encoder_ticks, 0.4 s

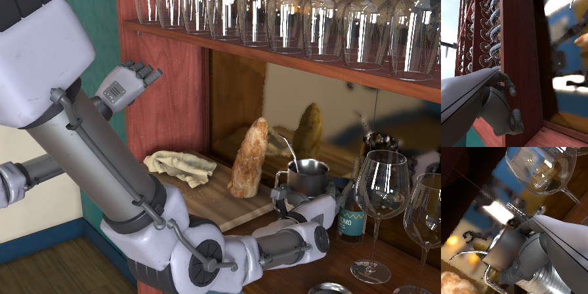R joints 23 7 49 158 -20 -62, 698 -191 1024, 75 66 0, 66 -75 0, 81, tips 15 -1 125, 25 96 127, 5 96 125, -15 95 122, -38 93 108. L joints 10 -6 82 -30 33 -29, 637 200 1219, 96 26 14, -10 73 -68, 16, tips 15 -25 108, 23 -68 109, 5 -43 74, -11 -40 66, -27 -37 60. Torso joints 638. Base. Camera -154 -600 1486, 74 56 -37, 60 -80 0
2314,2133,2605,3843,1820,1341,81,15,-1,125,25,96,127,5,96,125,-15,95,122,-38,93,108,2157,1978,2982,1703,2419,1717,16,15,-25,108,23,-68,109,5,-43,74,-11,-40,66,-27,-37,60,638,0,0,2048

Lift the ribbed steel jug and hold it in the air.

2269,2114,2767,3618,1889,1559,67,16,33,123,24,82,128,5,86,125,-14,90,123,-39,93,108,2158,1974,2981,1711,2421,1721,16,15,-24,109,23,-68,110,5,-44,75,-11,-40,65,-27,-37,59,638,0,0,2048
